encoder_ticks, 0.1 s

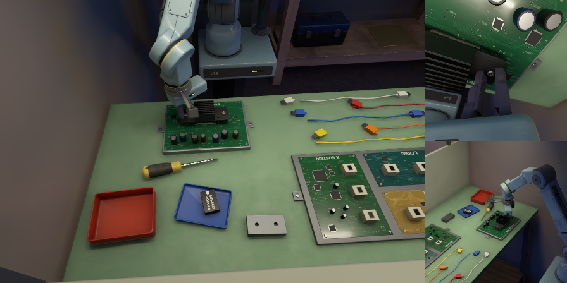R joints 11 33 -9 100 -8 55 107, 550 -154 52, 0 0 -100, 58 -81 0, 15. Torso joints 464. Camera 1055 -79 570, -61 1 -79, 5 100 -3
2174,2421,1946,3191,1955,2674,3262,15,464

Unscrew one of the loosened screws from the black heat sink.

2107,2427,1847,3199,2027,2679,3525,15,464
